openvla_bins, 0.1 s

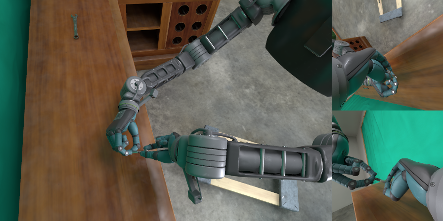R -100 129 580, 28 96 -4, -54 12 -83, 0, tips 18 35 106, 20 50 107, 6 45 63, -10 43 56. L -52 114 558, -89 14 44, -43 10 -90, 4, tips 16 -38 124, 24 -57 125, 5 -57 124, -10 -42 56. Base. Camera 1629, 13 -50 -85

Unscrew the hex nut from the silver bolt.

128 128 128 128 128 128 0 128 128 128 128 128 128 128 128 128 128 128 128 128 128 128 165 122 109 0 128 128 128 128 128 128 128 128 128 128 128 128 128 128 128
